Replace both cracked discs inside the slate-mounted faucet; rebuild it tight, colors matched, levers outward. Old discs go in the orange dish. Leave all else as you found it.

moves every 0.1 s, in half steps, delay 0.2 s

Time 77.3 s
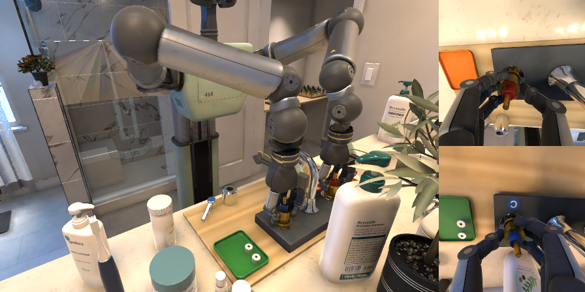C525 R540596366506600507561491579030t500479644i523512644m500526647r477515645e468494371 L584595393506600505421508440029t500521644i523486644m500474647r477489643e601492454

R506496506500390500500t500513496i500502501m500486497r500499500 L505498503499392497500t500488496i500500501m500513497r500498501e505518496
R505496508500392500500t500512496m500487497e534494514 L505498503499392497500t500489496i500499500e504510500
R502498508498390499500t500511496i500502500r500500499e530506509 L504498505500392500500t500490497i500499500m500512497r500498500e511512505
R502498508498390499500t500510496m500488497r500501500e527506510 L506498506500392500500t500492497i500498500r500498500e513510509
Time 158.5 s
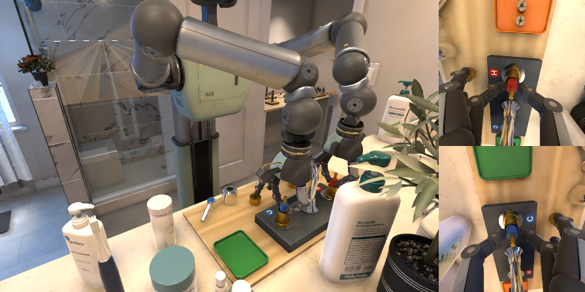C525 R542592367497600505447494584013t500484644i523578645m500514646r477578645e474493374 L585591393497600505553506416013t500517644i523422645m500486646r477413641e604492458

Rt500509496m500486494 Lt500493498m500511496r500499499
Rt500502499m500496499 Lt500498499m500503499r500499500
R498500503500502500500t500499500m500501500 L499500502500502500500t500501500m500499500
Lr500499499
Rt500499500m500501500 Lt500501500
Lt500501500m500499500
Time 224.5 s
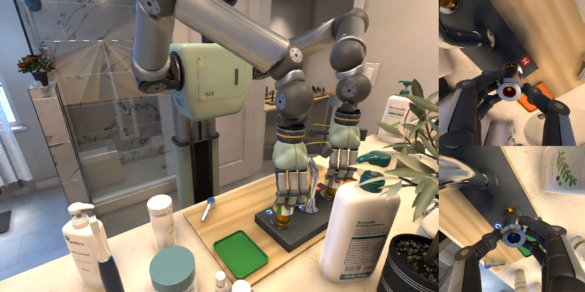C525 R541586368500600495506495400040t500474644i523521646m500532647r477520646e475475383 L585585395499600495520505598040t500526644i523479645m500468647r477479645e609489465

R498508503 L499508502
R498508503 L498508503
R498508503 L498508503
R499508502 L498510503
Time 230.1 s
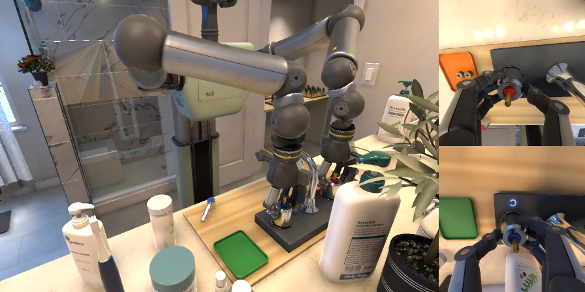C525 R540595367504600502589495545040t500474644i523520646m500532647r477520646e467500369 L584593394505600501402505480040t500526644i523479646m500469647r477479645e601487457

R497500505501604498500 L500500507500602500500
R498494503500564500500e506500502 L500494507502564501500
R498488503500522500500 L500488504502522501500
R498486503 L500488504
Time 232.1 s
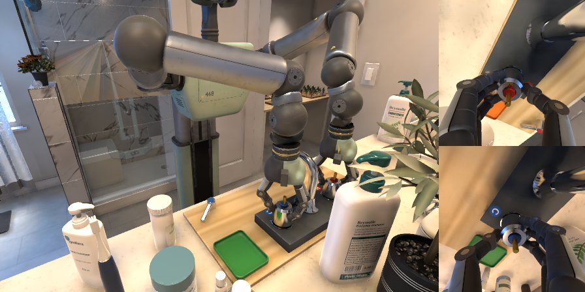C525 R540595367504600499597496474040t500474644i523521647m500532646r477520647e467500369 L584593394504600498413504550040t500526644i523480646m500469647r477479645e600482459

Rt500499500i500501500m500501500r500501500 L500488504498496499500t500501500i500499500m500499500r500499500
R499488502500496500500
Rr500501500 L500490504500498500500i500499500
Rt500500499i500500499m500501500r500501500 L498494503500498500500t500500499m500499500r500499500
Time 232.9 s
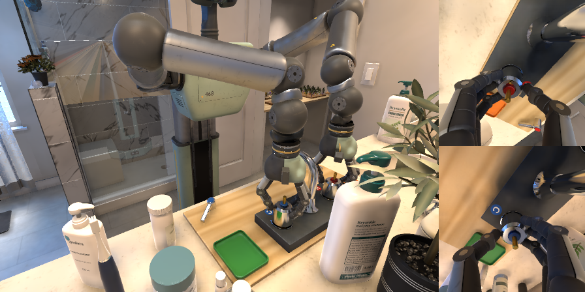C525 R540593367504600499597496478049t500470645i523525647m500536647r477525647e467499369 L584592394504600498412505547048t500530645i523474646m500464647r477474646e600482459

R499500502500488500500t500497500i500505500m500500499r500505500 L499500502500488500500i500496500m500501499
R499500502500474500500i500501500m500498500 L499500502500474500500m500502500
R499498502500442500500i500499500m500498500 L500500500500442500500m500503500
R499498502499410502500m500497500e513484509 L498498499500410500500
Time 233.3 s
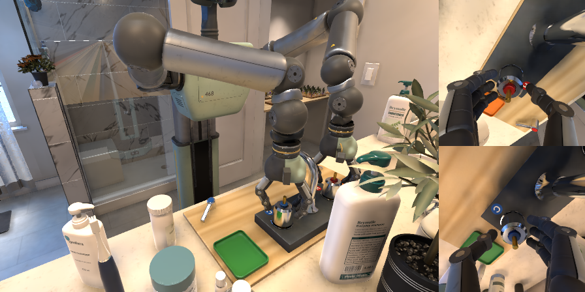C525 R540593367504600500599496488056t500465645i523534647m500539646r477534647e467499369 L584592395504600498407504537054t500534645i523466646m500462646r477467647e600483459

R500500500499396502500m500497500 L498498499500394500500m500503500
R502500501500392500500m500497500e516478512 L500500500498392499500m500503500
R502500501500392500500m500497500 L500500500498394499500
R500498500498392499500 L499500502498392499500
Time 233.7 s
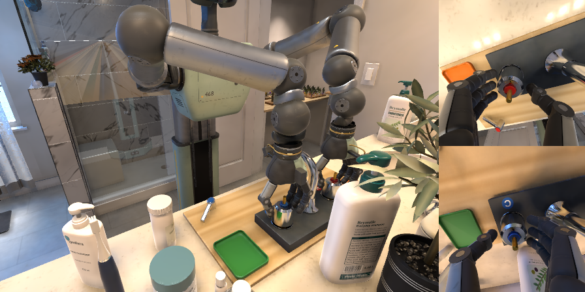C525 R540594367503600502582496558053t500465645i523534646m500536646r477534647e469494371 L584592394504600501406504465052t500535645i523466646m500465646r477467647e603488458

R499498502498394499500e521476516 L499500502500394500500
R499500502497392501500 L500498500500392500500
R501498503497392501500 L500498500498392499500e507518497
R501498503500392500500e520492510 L501500503498392499500e501506498
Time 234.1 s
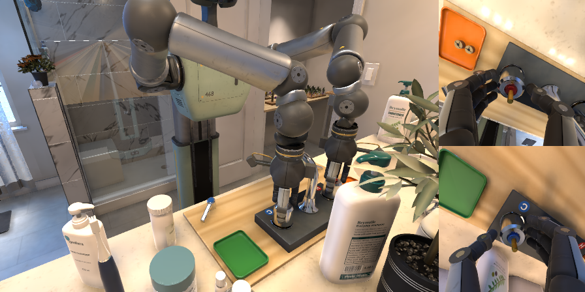C525 R541594367501600503514497599051t500465645i523534646m500534646r477534647e473489375 L585592394501600503461503408050t500535645i523466646m500466646r477467647e606495458

R501498503500394500500e516500505 L501500503498394499500
R499502502498392499500e512504503 L501500503501394498500e503506499
R501500503498392499500e511506502 L501500503501392498500e503506499
R500500504500392500500e511504505 L499498502498392499500e503504502
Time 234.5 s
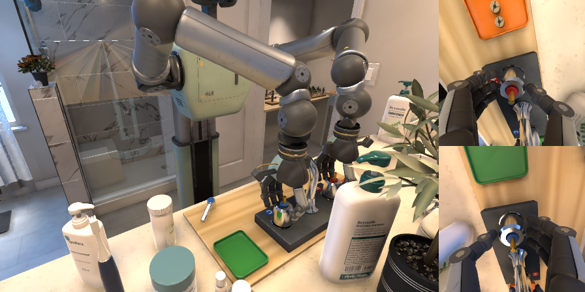C525 R541594367498600502437497578051t500465645i523534646m500534646r477534647e475487376 L585593394499600503540503408050t500535645i523466646m500466646r477467647e607496458

R500500504498392499500e509504501 L501500503498392499500e504504505
R500498504498390499500 L500500504499390497500
R498498503500392500500e506502502 L498500503501392498500e504508500
R499500502500392500500e503506499 L498500503500392500500e503506502
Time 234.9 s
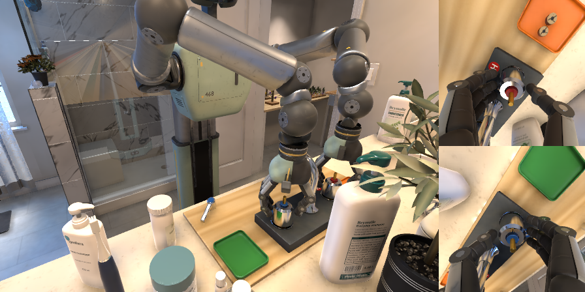C525 R541594367498600500400498507051t500465645i523534646m500534646r477534647e476486377 L585593394498600501594502467050t500535645i523466646m500466646r477467647e609497460

R497500501498392499500e499506497 L499498502498392499500e503502502
R496500502498394499500e498506496 L500500504499392497500e502502501
R497500505500394500500 L498498503501392498500e501506498
R498500503500392500500e506490506 L496498502500394500500e498502496
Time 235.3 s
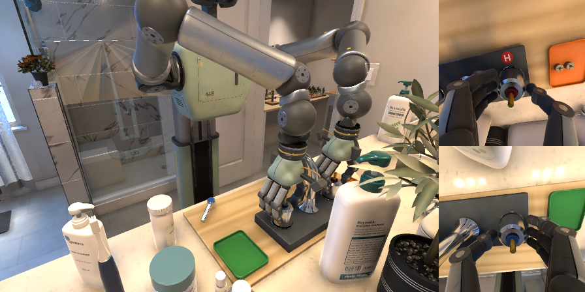C525 R541595367498600498426498433051t500465645i523534646m500534646r477534647e475487377 L585593394498600499589502546050t500535645i523466646m500466646r477467647e610497461

R499498502500390500500 L498500503500392500500
R496500502500400500500 L498500503501400498500e496500495
R496500502500440500500 L498500503501438498500
R497498501500478500500 Le493492496
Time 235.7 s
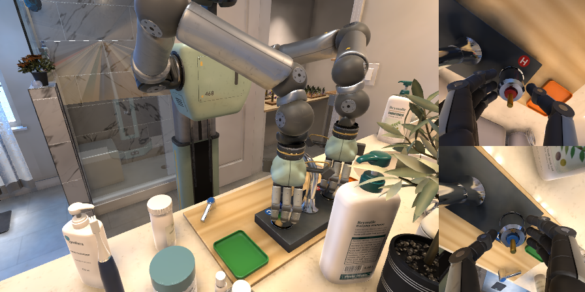C525 R541595367500600498496498400051t500465645i523534646m500534646r477534647e476483379 L585594394499600499530502595050t500535645i523466646m500466646r477467647e610498461

R499498502 L497498501
L497498501500500500500
hold
Rt500501500i500499500m500498500r500498500 Lt500499500i500501500m500501500r500502500
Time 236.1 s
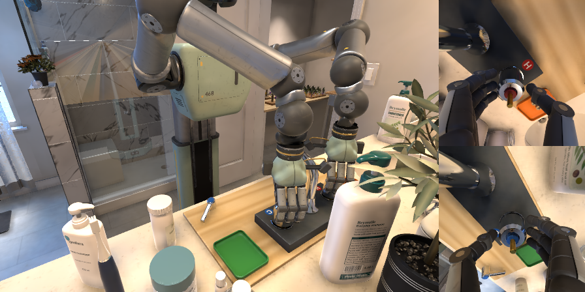C525 R541595367500600498506498400051t500465645i523534646m500534646r477534647e476482379 L585593394499600499520501598050t500535645i523466646m500466646r477467647e609497461

Rt500505500i500495500m500495500r500495500 Lt500496500i500505500m500505500r500505499
Rr500495500 L499498502r500505499
Ri500495500m500495500r500494500 L499498502498502499500t500495500i500505500m500505500r500505500
R499498502500504500500t500505500i500495500m500501500r500494500 L499498502500504500500t500496500i500504500m500499500r500504500
R498498503500512500500t500500501i500499500m500499500r500499500 L500498504500512500500t500499500i500504500r500504500
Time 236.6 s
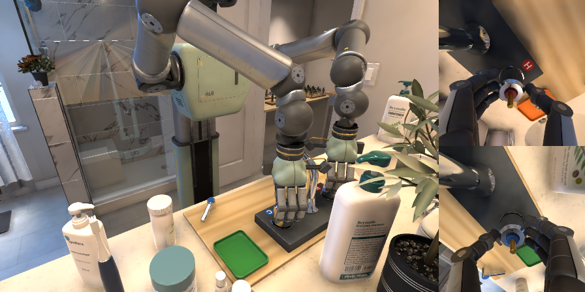C525 R541595367500600498506498400044t500469645i523529646m500531647r477529647e476482379 L585593394500600498521502598044t500531645i523471646m500469647r477472646e609497461

R498498503500526500500t500510498i500496499m500494499r500496499 L501498503500526500500t500495499i500502500m500504499r500501500
R499498502500558500500t500520494i500491498m500487497r500491497 L499498502500558500500t500485496i500506499m500510499r500506499
R499500502500590500500t500525491i500488497m500484496r500488496 L497498501499590502500t500475491i500511497m500516497r500511497e487482494
R498498499501604498500t500520492i500493498r500492497 L498498499499604502500t500476491m500516497
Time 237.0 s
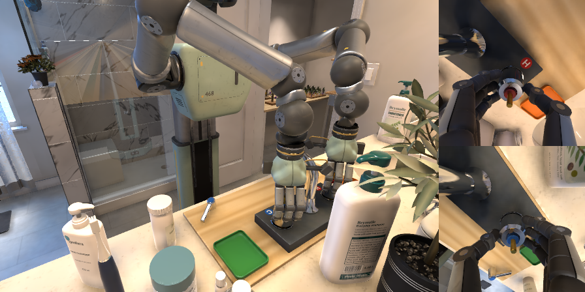C525 R541595368499600499481498402041t500472645i523524646m500531647r477523646e476484378 L585593394499600499544501590042t500529644i523475646m500468647r477475646e609496461

R498498499501608498500t500520494i500493499m500481496r500492499 L498498499500608500500t500477492i500508498m500519496r500509498
R497498498500610500500t500517495i500495499m500482496r500494499 L497498498500608500500t500480494i500505499m500518496r500507498e477476488
R497498498500610500500t500515495i500496499m500483496r500495499 L496498500502608501500t500482495i500504500m500517497r500506499
R497498498500608500500t500515496i500497500m500487498r500497500 L496498500500610500500t500484495i500502500m500516497r500505499e486492489
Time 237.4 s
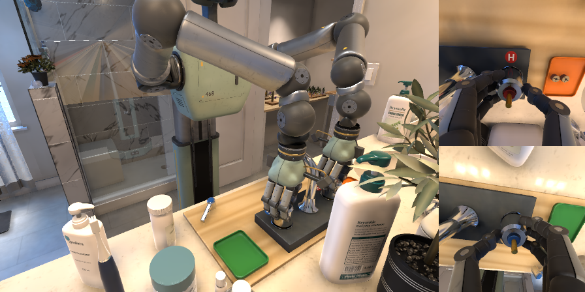C525 R542595367499600499416498445041t500473645i523521645m500531647r477521645e474490375 L586594394498600500595502532040t500527644i523479645m500468647r477478645e606490460

R496498500500608500500t500513496i500498499m500488498r500498499 L496498500500608500500t500485496m500515497r500504499
R496498500500608500500t500512497i500499500m500487498r500498500 L494498501502608501500t500486496i500501499m500514497r500503499e492502490
R496498500501606498500t500511497e495520492 L494498501502608501500t500487497m500513498
R496498500501608498500m500488498r500499500e499506497 L494500501499610502500t500488497i500500499m500512498r500502500e494506491
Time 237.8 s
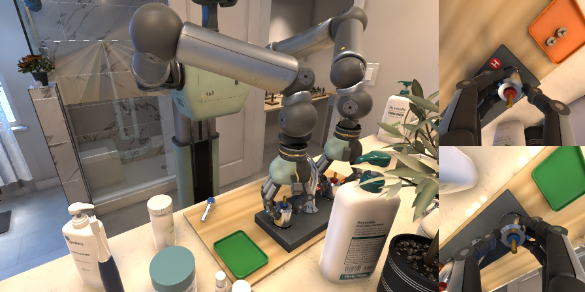C525 R542595367498600500403498523041t500472645i523521646m500531647r477521646e473496372 L586593394499600501588502453041t500527644i523479646m500469647r477478646e603488459

R494498501500610500500i500499500 L493498503499608502500e500512493
R494500501500608500500t500510498m500489498e501506498 L493498503502606501500t500489497
R494500501500610500500i500500499e498502499 L493500503502610501500i500500501r500502499e492502490
R494498501500606500500t500509498m500490498r500499500e499508497 L495500504500608500500e499506494
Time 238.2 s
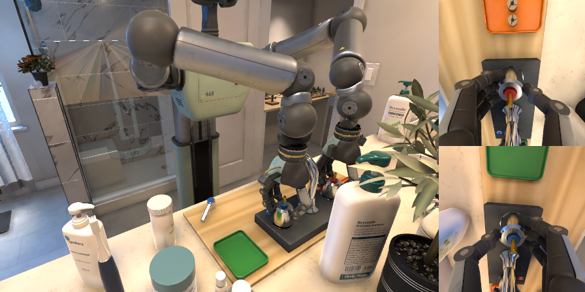C525 R541595367499600501451498587041t500472645i523522646m500531647r477521646e472498371 L585594393500600502525502403041t500528645i523478645m500469647r477478646e602487458

R494500501500608500500m500489498e498504499 L495500504500608500500e500510496
R495500504500608500500i500500501 L495500504502608501500t500489497
R495498504500608500500e498502499 L497500505502608501500e499502497
R495500504501608498500i500499500 L497500505500608500500t500490497
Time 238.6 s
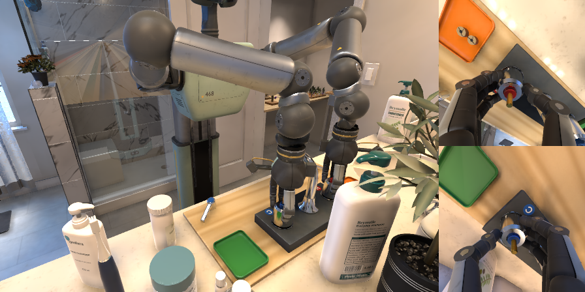C525 R541595367500600501530499595041t500472645i523522645m500531647r477521646e470499370 L585594393501600501446502416041t500527645i523478646m500468647r477478646e602487457

R497500505500606500500m500490498e500502500 L498500506499606502500e503504499
R497500505502608501500e503498502 L498500506502608501500
R498500503502608501500e504504500 L500500504502608501500
R498498503500610500500t500508498m500489498r500500499e504502500 L500500504500610500500
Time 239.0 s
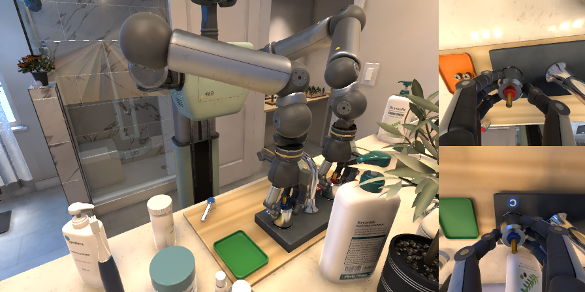C525 R541595367501600500590499544042t500472645i523522646m500531647r477522646e470498370 L584594394502600500402502480041t500527644i523478646m500468647r477478646e602487458

R498498503500602500500m500490498 L500500504499602502500
R498500503500562500500t500507498 L501498503500562500500
Rt500508498m500488498r500498500 L501498503
R499498502t500509498
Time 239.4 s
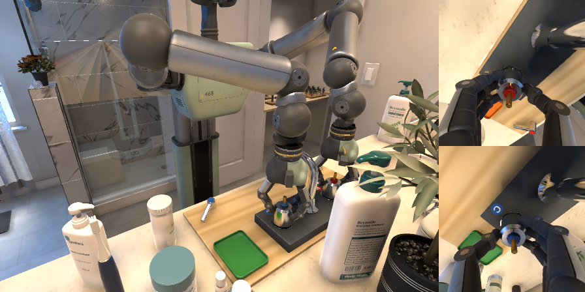C525 R540595367501600500597499478042t500472645i523522646m500532647r477522646e470500370 L584594394502600499412502547041t500527644i523478646m500468647r477478646e599482458

R499498502500500500500
Rt500507498m500491498 Lt500492498m500509498r500501500
Rt500502500m500497500r500499500 Lt500497500m500503500
Rt500499500i500501500m500501500r500501500 Lt500501500i500499500m500499500r500499500
R499498502500498500500
R499500502500496500500t500499500i500501500m500501500r500502500e505494503 L501500503500498500500t500501500i500498500m500499500r500499500
R499500502500488500500t500499500i500502500 L499500502500488500500i500498500m500499500r500498500
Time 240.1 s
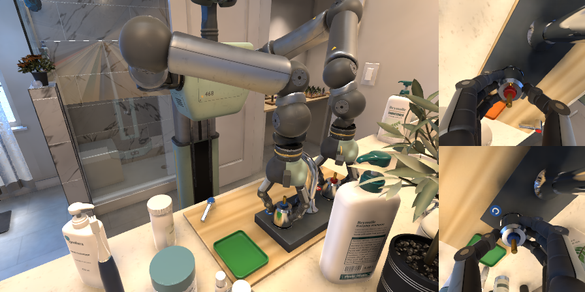C525 R540595367501600500597499477044t500471645i523523646m500533648r477523646e469500370 L584594394502600499412502548044t500529645i523477646m500467647r477477646e599482458

R499498502500474500500t500497500i500504500m500503500r500504500 L499500502500474500500t500503500i500496500m500497500r500496500
R499498502500442500500t500494500i500509500m500506499r500508500 L497498501500442500500t500506499i500492500m500495499r500492500
R499498502500410500500m500504499r500508500 L498498499500410500500t500506500i500492500m500497499r500492500
R502498501498394499500m500501499r500506500e510478511 L498498499498394499500t500503500m500500499
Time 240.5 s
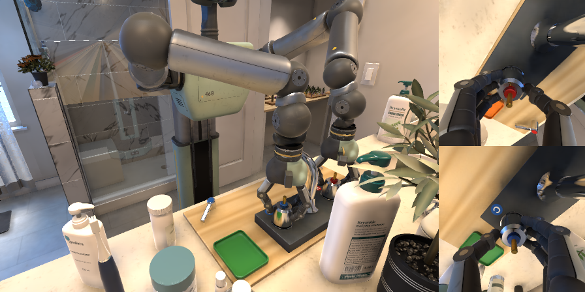C525 R540595367501600500600499492048t500469645i523526646m500535647r477525646e470498370 L584594394502600499406502534048t500531645i523474646m500465647r477475646e600483458

R502498501498392499500i500503501m500498500 L499500502498390499500i500497500m500502500r500496500
R499498502500394500500m500497500r500502500 L499498502500394500500m500503500
R499498502500392500500m500497500e517476514 L499498502501392498500
R502498501498390499500m500497500 L500498500501392498500
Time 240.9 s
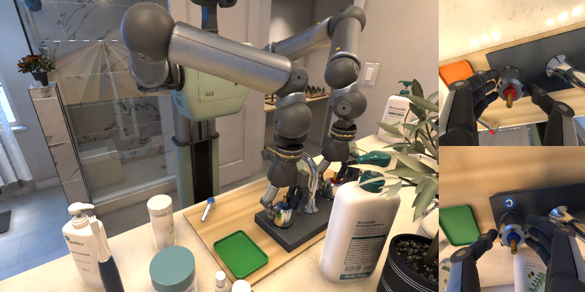C525 R541595367501600501576498565054t500465645i523533646m500537647r477532646e471493372 L585594394501600500410501457053t500535645i523467646m500464647r477467646e604490458

R501498503500392500500m500498500 L500498500498392499500
R501498503500392500500 L499500502498392499500
R501498503498392499500e513494509 L499500502500392500500
R499498502498392499500e509506501 L501498503501392498500e499508497
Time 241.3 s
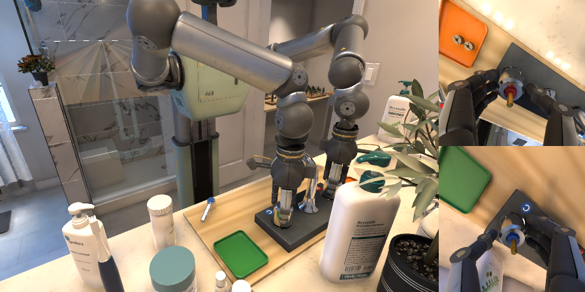C525 R541595367500600502505498600051t500465645i523534647m500534647r477533646e474488376 L585594393501600501470501405051t500535645i523467646m500466647r477467646e607496458

R499500502500392500500e511506502 L499498502501392498500
R499500502500392500500e511504502 L497496501499394497500e498498499
R500498504498392499500e507506500 L501500503498394499500e500502500
R500498504498392499500e508502503 L501498503498392499500e502502501
